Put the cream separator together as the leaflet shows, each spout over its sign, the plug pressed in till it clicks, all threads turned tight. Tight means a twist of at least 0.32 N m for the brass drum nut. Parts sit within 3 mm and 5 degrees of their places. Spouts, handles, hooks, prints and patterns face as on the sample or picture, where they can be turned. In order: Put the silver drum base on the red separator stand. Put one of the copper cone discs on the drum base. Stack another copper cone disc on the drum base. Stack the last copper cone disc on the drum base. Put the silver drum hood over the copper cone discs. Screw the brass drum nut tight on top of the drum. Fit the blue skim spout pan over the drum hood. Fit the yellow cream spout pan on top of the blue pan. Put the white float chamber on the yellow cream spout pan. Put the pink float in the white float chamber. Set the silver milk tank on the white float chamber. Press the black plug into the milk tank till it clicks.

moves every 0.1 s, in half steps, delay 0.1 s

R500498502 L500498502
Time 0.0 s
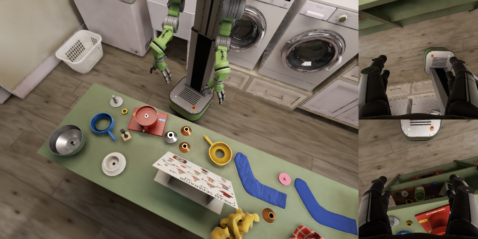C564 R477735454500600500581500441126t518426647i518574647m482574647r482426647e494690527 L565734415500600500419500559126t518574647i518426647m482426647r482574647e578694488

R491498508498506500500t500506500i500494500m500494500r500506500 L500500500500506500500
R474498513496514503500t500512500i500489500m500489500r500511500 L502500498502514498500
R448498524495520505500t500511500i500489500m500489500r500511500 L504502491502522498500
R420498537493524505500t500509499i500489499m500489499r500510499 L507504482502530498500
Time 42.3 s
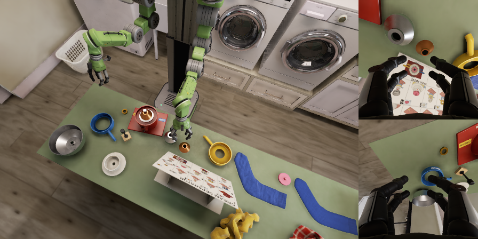C564 R390705416481595474580500441040t518472647i518528647m482527646r482472646e436682492 L515735340504595468599501513048t518532647i518468647m482468646r482532646e532693434

L519544479496486498500
L504524492
L500506500
hold
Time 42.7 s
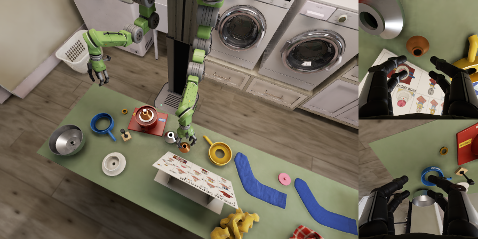C564 R390705416481595474580500441040t518472647i518528647m482527646r482472646e436682492 L521745335508594467597500524048t518532647i518468647m482468646r482532646e533694431

hold
hold
hold
hold
L498498502
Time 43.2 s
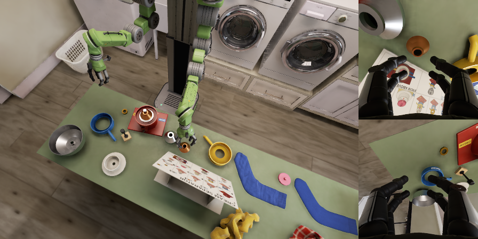C564 R390705416481595474580500441040t518472647i518528647m482527646r482472646e436682492 L521745335508594467597500524048t518532647i518468647m482468646r482532646e533694431

hold
L500498502
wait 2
L502518494
L504538488
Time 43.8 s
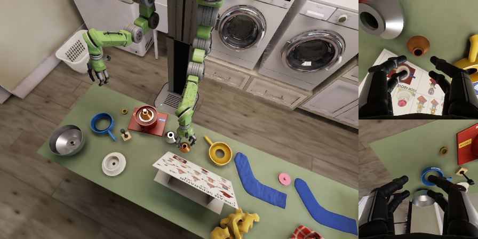C564 R390705416481595474580500441040t518472647i518528647m482527646r482472646e436682492 L520745335508594467597500524048t518532647i518468647m482468646r482532646e533694431

L504546486
L504540486
L502532490
L502520494
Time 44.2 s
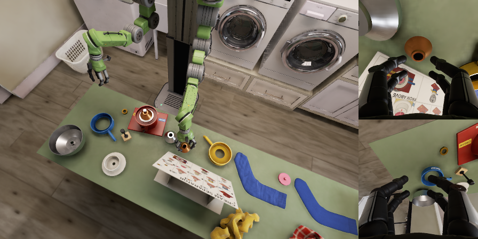C564 R390705416481595474580500441040t518472647i518528647m482527646r482472646e436682492 L521754331508594467597500524048t518532647i518468647m482468646r482532646e533695428

L502510500
hold
hold
hold
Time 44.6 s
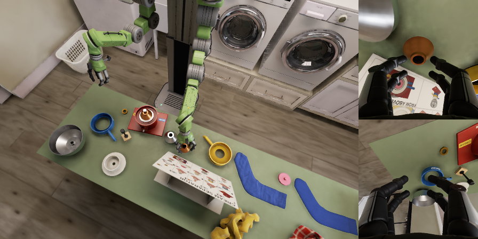C564 R390705416481595474580500441040t518472647i518528647m482527646r482472646e436682492 L521757330508594467597500524048t518532647i518468647m482468646r482532646e533695427

Lt500497500i500503500m500503500r500498500
Lt500491500i500509500m500508500r500492500
Lt500488500i500512500m500512500r500488500
Lt500489500i500512500m500512500r500488500
Lt500494500i500506500m500505500r500495500
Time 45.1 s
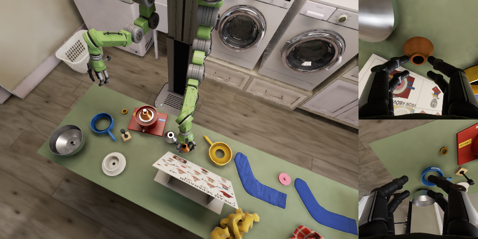C564 R390705416481595474580500441040t518472647i518528647m482527646r482472646e436682492 L521757330508594467597500524034t518524647i518475647m482474646r482526646e533695427

Lt500500499i500500499m500505500r500495500
Lt500495498i500507497m500503499r500497499
Lt500492497i500513496m500507497r500493497
L500494502i500512497r500494498
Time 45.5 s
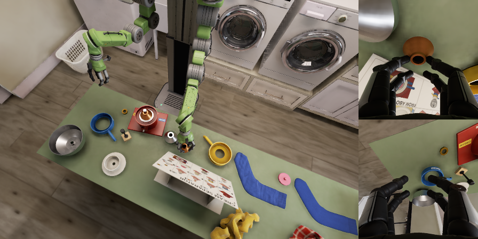C564 R390705416481595474580500441040t518472647i518528647m482527646r482472646e436682492 L521757330508594467597500524031t518523647i518476647m482482646r482518646e533695427

L500474502500502500500
L496448506500504500500t500492498m500502500
L482422513500512500500t500491498i500512497m500502500r500498500
L465410527500522500500t500490497i500514496m500503499r500497499
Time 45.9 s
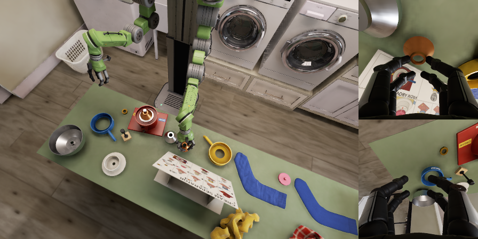C564 R390705416481595474580500441040t518472647i518528647m482527646r482472646e436682492 L521750331507594466598500522029t518522647i518477647m482487644r482513644e533694428

L451410537500526500500i500515495m500504498r500496498
L441418542500528500500t500490496i500516494m500504498r500496498
L433426546502528500500
L429430550502526500500
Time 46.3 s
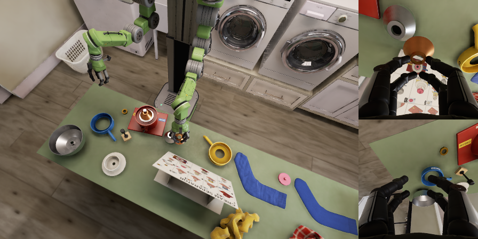C564 R390705416481595474580500441040t518472647i518528647m482527646r482472646e436682492 L510732338501594465600500503028t518521647i518477647m482491642r482509643e531692432

L424434552502524500500
L422438554502524500500
L422442556500524500500
L420446558500522500500
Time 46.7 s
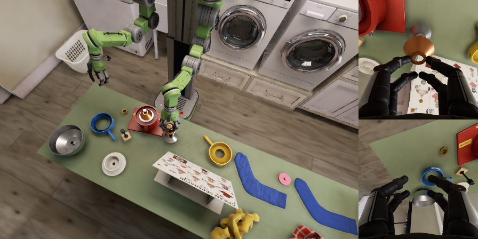C564 R390705416481595474580500441040t518472647i518528647m482527646r482472646e436682492 L494719349495594466599500486028t518521647i518477647m482492642r482508642e526688436

L418452560502522500500
L416456560502522500500
L414464560502522500500
L414472562502522500500
